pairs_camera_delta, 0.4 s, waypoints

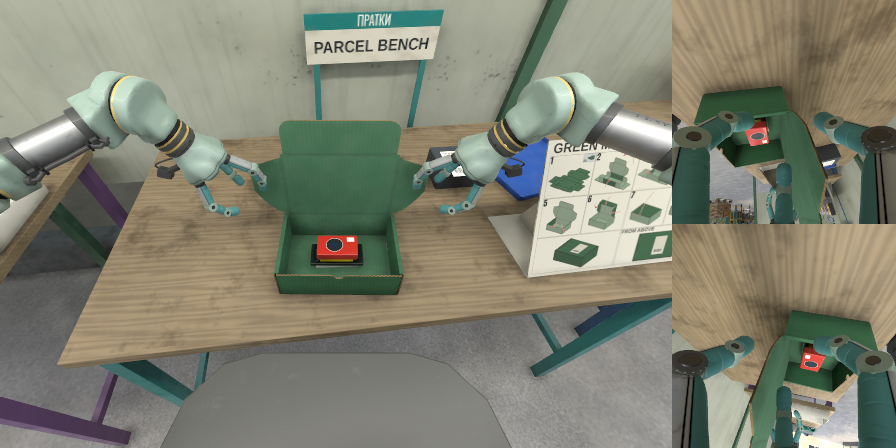R 206 -72 615, -46 42 78, -44 65 -62, 69, tips 0 -43 147, 37 21 147, -37 21 147. L -190 -67 611, 45 45 77, -46 -62 63, 69, tips 0 43 146, 37 -21 147, -37 -21 147. Base. Head 0 48. Camera 588, 0 -67 -75

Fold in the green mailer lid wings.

R: position x=+0 y=+0 z=+0 rotation rx=+0.0 ry=+0.1 rz=+0.0 grip=+1 thumb thumb_x=+0 thumb_y=+0 thumb_z=+0 index index_x=+0 index_y=+0 index_z=+0 middle middle_x=+0 middle_y=+0 middle_z=+0 | L: position x=-1 y=-7 z=+6 rotation rx=+2.3 ry=+2.0 rz=+1.2 grip=+1 thumb thumb_x=+0 thumb_y=+0 thumb_z=+0 index index_x=+1 index_y=+0 index_z=+0 middle middle_x=-1 middle_y=+0 middle_z=+0 | base forward=+0 left=+0 turn_left=+0.0
